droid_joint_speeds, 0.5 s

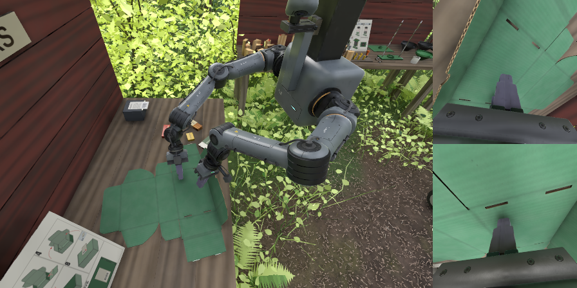R joints 86 -5 -117 43 -41 33 67, 625 104 20, 0 51 -86, -100 5 3, 0. L joints 104 41 -115 107 -63 -14 89, 550 214 89, 37 1 -93, 85 42 34, 0. Torso joints 325. Base. Camera 626 721 855, -19 -67 -72, -97 25 2

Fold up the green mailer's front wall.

[0.06, -0.03, 0.09, 0.04, 0.01, -0.05, 0.01, 1.00, -0.09, 0.12, 0.03, -0.39, 0.13, 0.12, 0.23, 0.98, 0.002, 0.000, 0.000, 0.000]
